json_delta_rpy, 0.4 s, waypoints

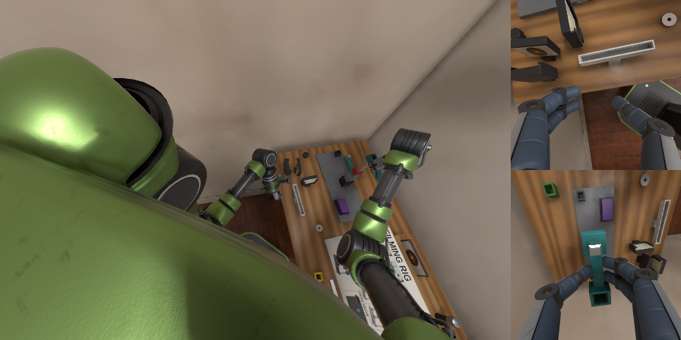R 642 -168 289, 3 11 -99, -71 70 6, 10, tips 0 -12 145, 12 15 147, -12 15 146. L 406 122 112, 32 -27 -91, -84 -52 -15, 46, tips 0 32 145, 12 -30 146, -12 -30 146. Base. Camera 84 37 962, 35 25 -90, 58 -81 0

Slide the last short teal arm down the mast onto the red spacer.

{"right": {"position": {"x": -0.1, "y": -0.1, "z": -37.0}, "grip": 0.00, "thumb": {"thumb_x": 0.0, "thumb_y": 22.4, "thumb_z": -11.3}, "index": {"index_x": 0.0, "index_y": -22.6, "index_z": -10.8}, "middle": {"middle_x": 0.0, "middle_y": -22.8, "middle_z": -10.8}}, "left": {"position": {"x": 0.1, "y": -0.2, "z": -0.1}, "thumb": {"thumb_x": 0.0, "thumb_y": 0.1, "thumb_z": 0.0}, "index": {"index_x": 0.0, "index_y": -0.1, "index_z": -0.1}, "middle": {"middle_x": 0.0, "middle_y": -0.1, "middle_z": -0.1}}, "base": {"forward": 0.0, "left": -0.1, "turn_left": 0.0}}
